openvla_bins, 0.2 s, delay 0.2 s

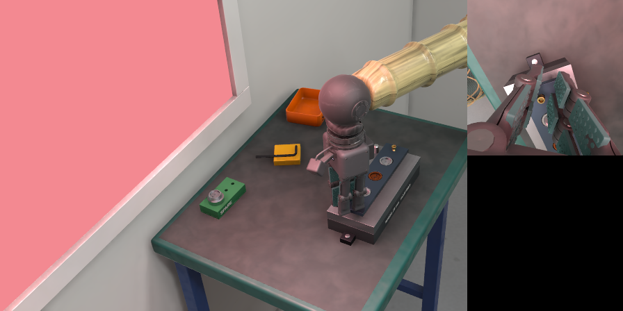R 217 84 1225, 13 77 63, -33 -56 76, 18. Camera 1746, -13 -77 -62

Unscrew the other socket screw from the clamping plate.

128 126 131 136 174 165 41
